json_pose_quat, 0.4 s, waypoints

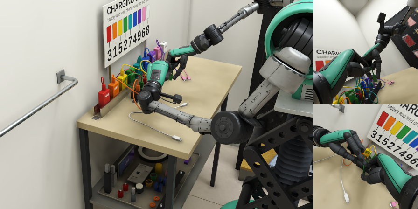R 478 -66 120, 15 24 -96, 97 16 20, 3, tips 15 34 125, 16 60 126, 7 44 74, -10 41 66, -21 39 60. L 479 -35 155, 5 -93 -35, -12 34 -93, 0, tips 16 -42 125, 18 -53 126, 6 -45 63, -10 -43 56, -22 -42 51. Base. Camera 23 1179 744, 33 -80 -50, -92 -40 4
{"right": {"position": [0.478, -0.066, 0.120], "rotation": [0.019, -0.632, -0.761, -0.144], "gripper": 0.003, "thumb": [0.015, 0.034, 0.125], "index": [0.016, 0.060, 0.126], "middle": [0.007, 0.044, 0.074], "ring": [-0.010, 0.041, 0.066], "little": [-0.021, 0.039, 0.060]}, "left": {"position": [0.479, -0.035, 0.155], "rotation": [0.014, 0.066, -0.820, 0.569], "gripper": 0.000, "thumb": [0.016, -0.042, 0.125], "index": [0.018, -0.053, 0.126], "middle": [0.006, -0.045, 0.063], "ring": [-0.010, -0.043, 0.056], "little": [-0.022, -0.042, 0.051]}, "base": [0.000, 0.000, 0.000]}

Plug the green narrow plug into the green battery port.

{"right": {"gripper": 0.000, "thumb": [0.018, 0.061, 0.114], "index": [0.020, 0.035, 0.114], "middle": [0.007, 0.044, 0.071], "ring": [-0.010, 0.041, 0.063], "little": [-0.021, 0.039, 0.057]}, "left": {"thumb": [0.017, -0.056, 0.120], "index": [0.019, -0.038, 0.121], "ring": [-0.010, -0.044, 0.056], "little": [-0.021, -0.042, 0.051]}}
